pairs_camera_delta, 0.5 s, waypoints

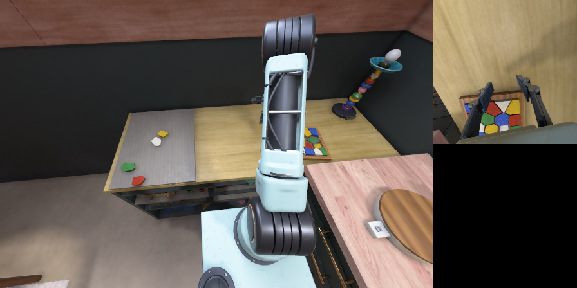R 268 -103 859, 4 59 81, -12 -80 59, 64. Base. Head -6 54. Camera 1540, 0 -58 -81

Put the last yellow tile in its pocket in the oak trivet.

position x=-201 y=+3 z=-3 rotation rx=-0.3 ry=-9.5 rz=-11.4 | head pan=-0.1 tilt=-0.2
